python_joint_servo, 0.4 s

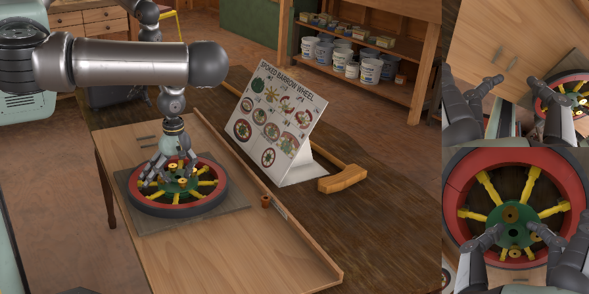R joints 88 19 -114 110 -68 -11 0, 417 -68 841, 2 -2 -100, -100 1 -2, 38, tips 0 -28 144, 23 102 129, 0 28 147, -23 102 130. L joints 110 48 -126 118 -65 2 -84, 453 260 924, -1 -1 -100, 51 -86 1, 40, tips 0 29 145, 23 -103 129, 0 -28 146, -23 -103 129. Torso joints 774. Base. Camera 84 -1168 1587, 34 80 -49, 92 -40 0
right.servo_j([1.534, 0.338, -1.987, 1.922, -1.194, -0.199, -0.005])
right.gripper.move(0.038)
right.move_thumb(0.000, -0.028, 0.144)
right.move_index(0.023, 0.102, 0.129)
right.move_middle(0.000, 0.028, 0.147)
right.move_ring(-0.023, 0.102, 0.130)
left.servo_j([1.912, 0.839, -2.207, 2.058, -1.128, 0.033, -1.459])
left.gripper.move(0.040)
left.move_thumb(0.000, 0.029, 0.145)
left.move_index(0.023, -0.103, 0.129)
left.move_middle(0.000, -0.028, 0.146)
left.move_ring(-0.023, -0.103, 0.129)
torso.move(0.774)
base.move(0.000, 0.000, 0.000)

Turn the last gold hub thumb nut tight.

right.servo_j([1.549, 0.456, -2.008, 1.927, -1.170, -0.197, -0.117])
right.gripper.move(0.035)
right.move_thumb(0.000, -0.027, 0.145)
right.move_middle(0.000, 0.025, 0.146)
left.servo_j([1.910, 0.841, -2.208, 2.058, -1.125, 0.032, -1.462])
left.move_thumb(0.000, 0.030, 0.145)
left.move_ring(-0.023, -0.103, 0.128)
torso.move(0.775)
base.move(0.000, 0.001, 0.000)
